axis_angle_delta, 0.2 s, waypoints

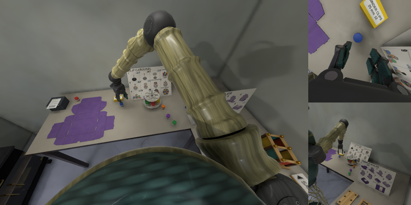R 788 141 112, -1 0 -100, 60 -80 0, 54. Base. Camera 127 -14 781, 64 -13 -76, -19 -98 0

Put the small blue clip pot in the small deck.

position: 0.1 1.7 -2.2; rotation: 0.19 -0.03 0.98 2.5
base: 0.0 0.0 0.0
